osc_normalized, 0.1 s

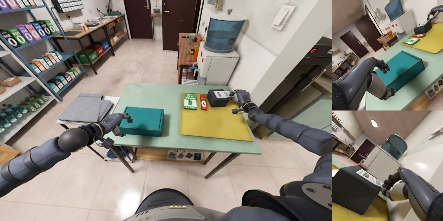R 656 -547 886, 74 -8 -66, 66 -7 75, 2, tips 15 38 125, 24 55 126, 6 55 126, -10 41 66, -22 39 60. L 452 142 937, 23 -27 -94, -86 39 -32, 51, tips 15 -14 124, 23 -80 125, 6 -80 125, -10 -40 66, -21 -39 59. Base. Head -8 48. Camera 127 -10 1397, 66 -9 -74, -13 -99 0

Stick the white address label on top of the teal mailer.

[0.000, 0.000, 0.000, 0.000, 0.000, 0.000, 1.00, 0.000, 0.000, 0.000, 0.000, 0.000, 0.000, 0.000, 0.000, 0.000, 0.000, 0.000, -0.006, 0.000, 0.000, 0.000, 0.000, 0.000, 0.000, 0.000, 0.000, 0.000, -0.07, 0.000, 0.000, 0.000, 0.000, 0.000, 0.000, 0.000, 0.000, 0.000, 0.000, 0.000, 0.000, 0.000, 0.000, 0.000, 0.000, 0.000, 0.000, 0.000, 0.000]
